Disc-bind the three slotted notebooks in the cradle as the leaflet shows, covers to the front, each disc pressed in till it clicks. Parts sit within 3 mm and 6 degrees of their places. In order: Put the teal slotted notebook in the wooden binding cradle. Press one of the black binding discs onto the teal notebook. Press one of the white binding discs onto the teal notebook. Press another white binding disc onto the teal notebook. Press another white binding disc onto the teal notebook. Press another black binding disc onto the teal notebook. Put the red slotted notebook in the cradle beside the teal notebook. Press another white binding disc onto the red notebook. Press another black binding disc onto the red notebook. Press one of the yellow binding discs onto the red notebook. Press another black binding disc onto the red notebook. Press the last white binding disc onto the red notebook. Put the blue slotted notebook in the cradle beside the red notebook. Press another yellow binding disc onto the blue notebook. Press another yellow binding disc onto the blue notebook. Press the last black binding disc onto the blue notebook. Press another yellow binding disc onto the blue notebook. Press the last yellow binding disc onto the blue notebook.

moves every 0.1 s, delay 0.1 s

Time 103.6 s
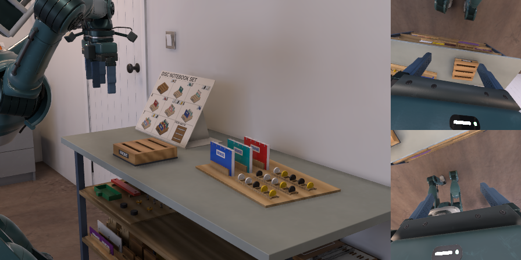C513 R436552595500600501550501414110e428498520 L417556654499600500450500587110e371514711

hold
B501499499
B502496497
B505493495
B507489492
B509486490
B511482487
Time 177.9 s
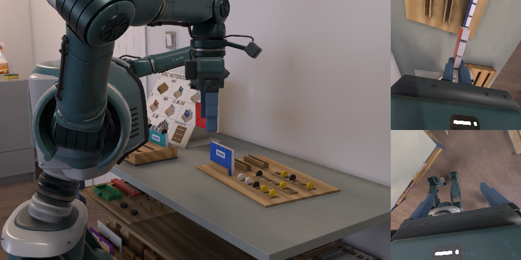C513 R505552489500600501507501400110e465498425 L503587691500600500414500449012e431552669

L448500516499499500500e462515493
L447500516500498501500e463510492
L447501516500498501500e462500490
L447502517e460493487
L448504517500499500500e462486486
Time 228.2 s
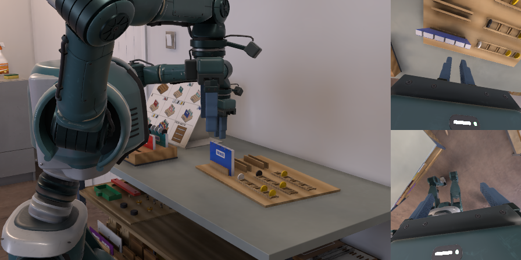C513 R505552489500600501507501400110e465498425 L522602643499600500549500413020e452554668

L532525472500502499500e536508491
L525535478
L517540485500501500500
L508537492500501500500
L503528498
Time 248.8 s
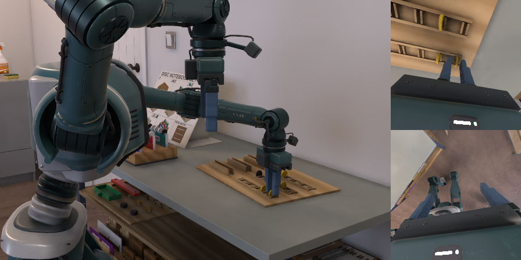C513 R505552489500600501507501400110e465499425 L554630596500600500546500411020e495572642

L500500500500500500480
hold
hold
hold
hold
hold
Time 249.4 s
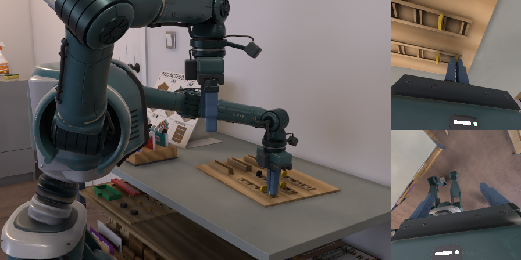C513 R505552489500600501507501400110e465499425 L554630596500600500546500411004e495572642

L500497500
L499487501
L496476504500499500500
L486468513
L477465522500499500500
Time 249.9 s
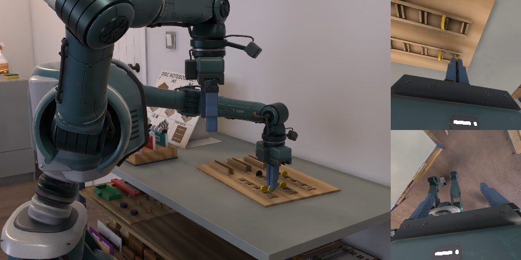C513 R505552489500600501507501400110e465499425 L552622597500600500547500412003e492568645

L470470529
L465477533500499501500
L463482535500499501500
L462485536
L461488536499499501500
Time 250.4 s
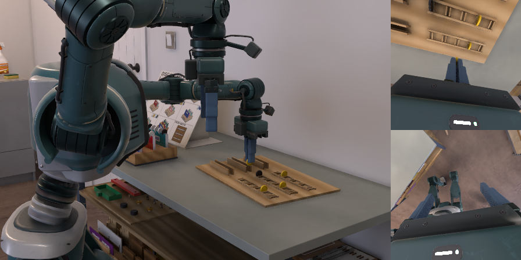C513 R505552489500600501507501400110e465499425 L532607617501600500548500412003e472562661

L461490537
L461492537500499501500
L461493537
L461493537500499500500
L461494538500498500500
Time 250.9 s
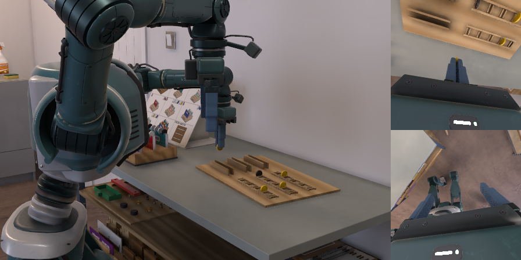C513 R505552489500600501507501400110e465499425 L513603635500600500549500413003e443554669

L461495537
L461496537500499501500e448487495
L460497537
L460497537
L460497538500499500500
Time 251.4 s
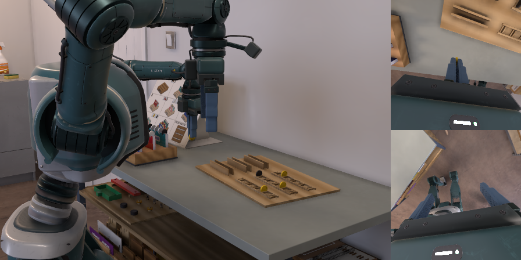C513 R505552489500600501507501400110e465499425 L491601655500600499551499414003e414546665

L460498537500498501500
L461498537e467495484
L461498537e471498484
L460499537501499500500e473497483
L460500537e477496484
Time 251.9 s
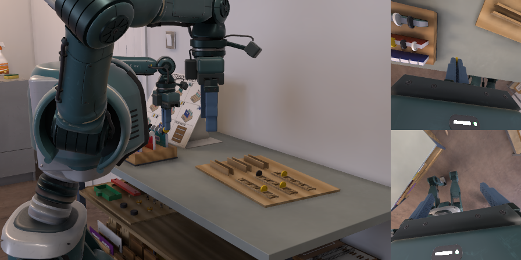C513 R505553489500600501507501400110e465499425 L469600676500600499553500415003e395543656

L460499537500499500500e482499487
L461499537e487499490
L461501536500499501500e490500492
L460502536501498501500e493500494
L461504536e495502496
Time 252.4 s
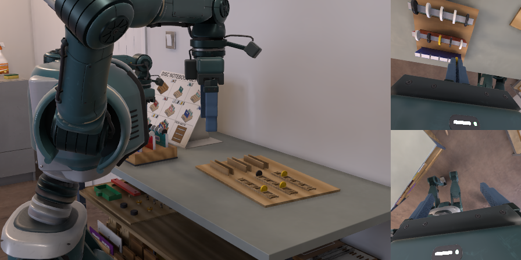C513 R505553489500600501507501400110e465499425 L448600697500600499555499416003e388542650

L464506534e498504499
L474512524
L485515514
L494509507
L498503502500499500500
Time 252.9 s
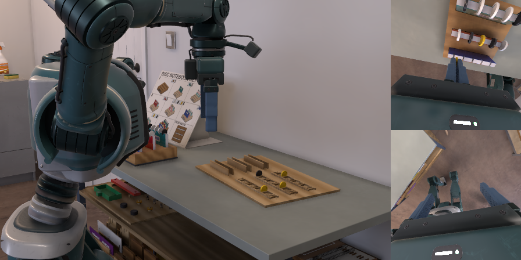C513 R505552489500600501507501400110e465499425 L433605710500600500556500417003e388544650

L500500500
hold
hold
hold
L501504500
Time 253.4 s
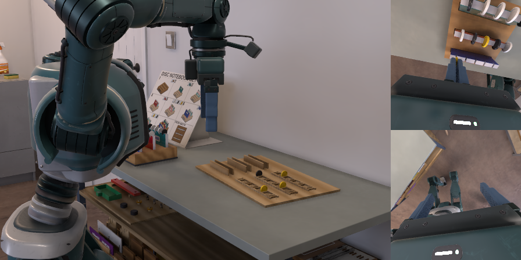C513 R505552489500600501507501400110e465499425 L433605710500600500556500417003e388544650

L501508500
L501510500
L500510500
L500512500
L500512500
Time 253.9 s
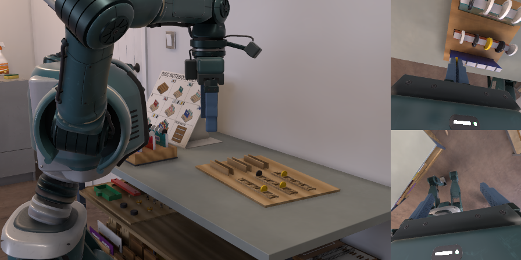C513 R505552488500600501507501400110e465499425 L433610710500600500556500417003e388545651

L500509500
L500507500
L500501500
L500495500
L500494500
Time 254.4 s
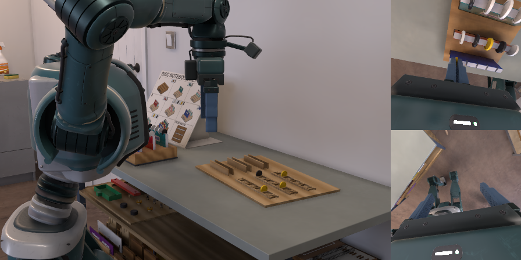C513 R505552489500600501507501400110e465499425 L433609711500600500556500417003e389545651

hold
hold
hold
L500503500e500505501
L500506500
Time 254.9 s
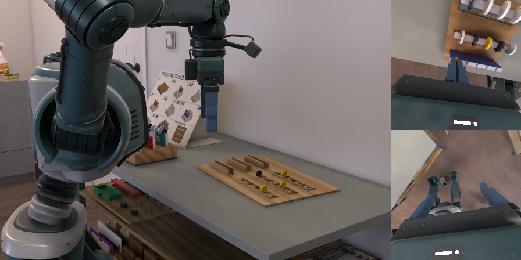C513 R505552489500600501507501400110e465499425 L433609710500600500556500417003e388546651

hold
hold
hold
L501502500500500500517
hold
hold
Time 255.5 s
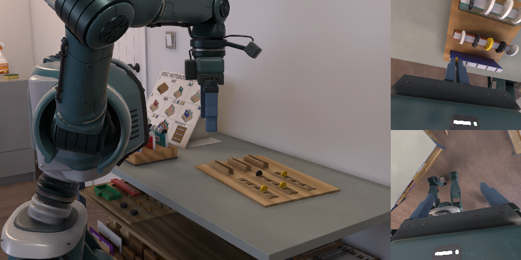C513 R505552489500600501507501400110e465499425 L433610710500600500556500417018e388546651

hold
L500497500
L501487499
L504477497
L515473489500501500500
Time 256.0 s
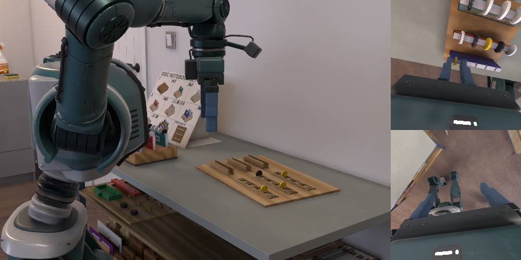C513 R505552489500600501507501400110e465499425 L434606710500600500556500417020e388544651

L527475481
L536484474500501500500e504498503
L542494470
L544499468500501500500
L544500468
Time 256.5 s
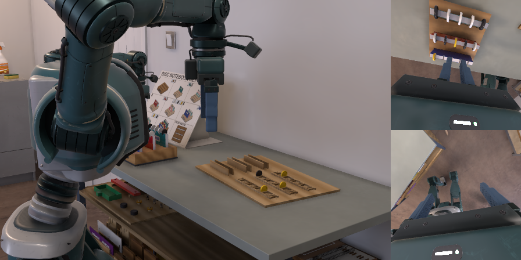C513 R505552489500600501507501400110e465499425 L451597697500600500555500416020e392542653

L544501468499501500500
L545501468e522505515
L545501468500501499500e526507516
L544501468e529508516
L543502468500501500500
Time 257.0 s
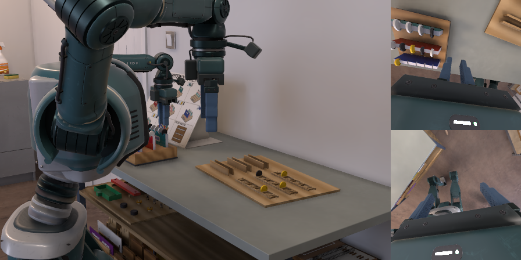C513 R505552489500600501507501400110e465499425 L476598679500600500553500415020e405544661

L544502468500502500500
L544502468
L544503468
L544504468499501499500
L544504468
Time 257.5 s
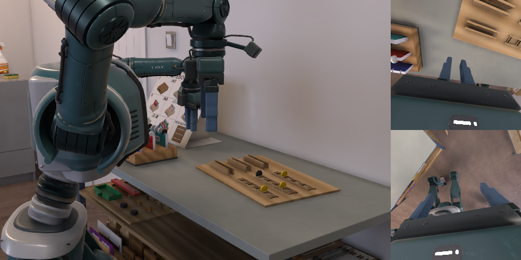C513 R505552489500600501507501400110e465499425 L500599661500600500552500414020e428549669

L543504468500501500500
L543505468
L543506468500501500500
L543506468500502499500e549511491
L543507468
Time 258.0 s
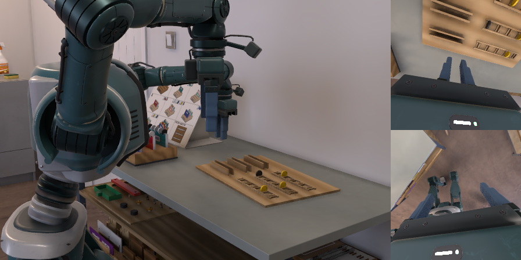C513 R505552489500600501507501400110e465499425 L524602643499600500550500413020e457558667

L543508468
L543511468500501500500
L542512469
L541514469501501499500
L540518470501502499500
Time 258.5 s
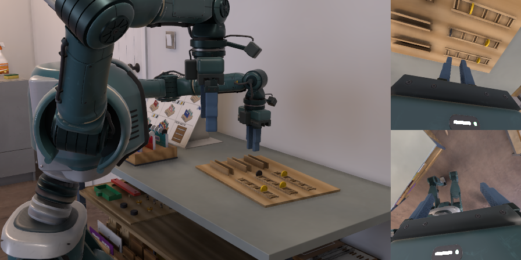C513 R505552489500600501507501400110e465499425 L550608624499600500548500412020e483563655

L538524473
L533529477
L521530485500501499500
L510527493
L503516499
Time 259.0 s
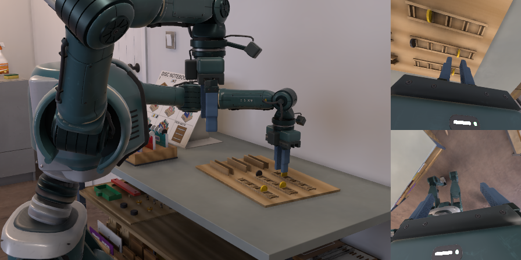C513 R505552489500600501507501400110e465499425 L564621613500600500546500411020e495569642

hold
hold
hold
L501507500
L501513500
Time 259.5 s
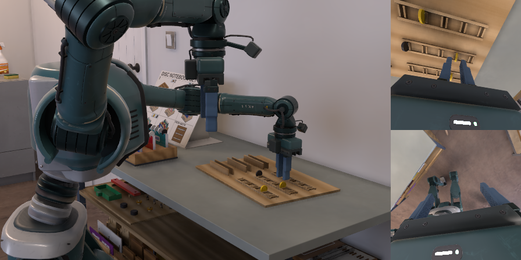C513 R505552489500600501507501400110e465499425 L565624613500600500546500411020e495570642

L500514500
L500511500
L500506500
hold
hold
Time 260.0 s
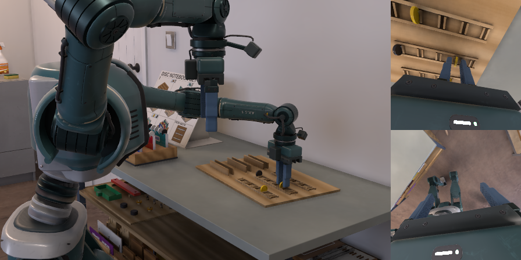C513 R505552489500600501507501400110e465499425 L565630613500600500546500411020e495572641

L500500501500500500480
hold
hold
hold
hold
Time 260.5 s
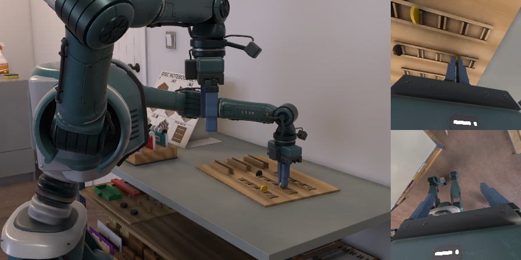C513 R505552489500600501507501400110e465499425 L565630613500600500546500411003e495572641

hold
L500498500
L499487501
L495475503500499500500
L484467511
L473466519
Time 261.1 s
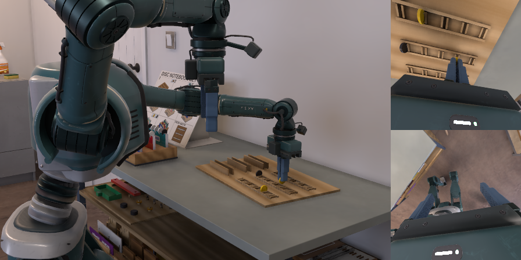C513 R505552489500600501507501400110e465499425 L563622614500600500547500412003e492568645

L466470525499499501500
L461477528499498501500
L458482530
L456486531500499501500
L455488532
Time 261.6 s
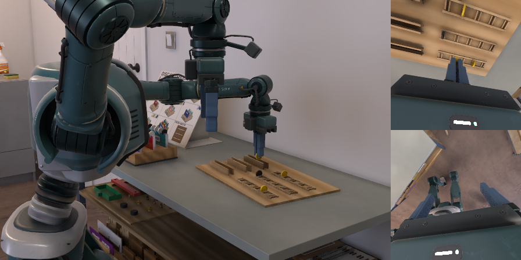C513 R505552489500600501507501400110e465499425 L543608629501600500549500413003e472562661

L456490532500499501500
L456492532
L455494532499499501500
L455494532
L455494532500499500500
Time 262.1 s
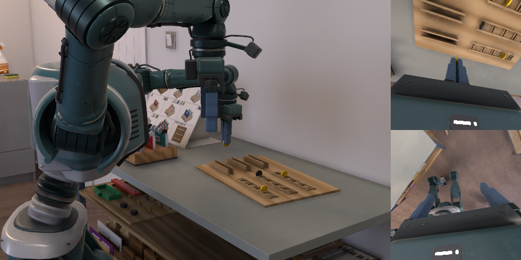C513 R505552489500600501507501400110e465499425 L518603647500600500550500414003e443554669

L455495532
L455496532500499501500e450486496
L455497532500498501500e451486491
L456497532e454485488
L455497532e458488486
